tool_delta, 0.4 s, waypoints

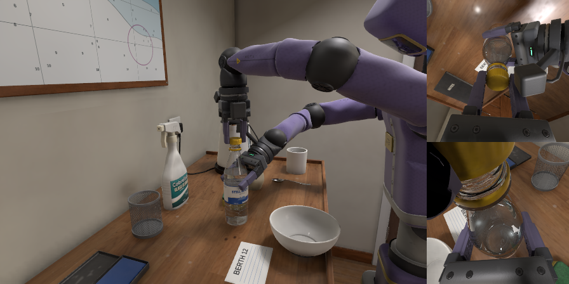R 43 253 579, -71 44 -55, -62 0 79, 58. L 48 143 585, 1 100 -1, 98 -1 21, 30. Camera 1259, -1 25 97, 100 4 0

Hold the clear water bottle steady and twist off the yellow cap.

R501500499500500500497 L500500499500500500470
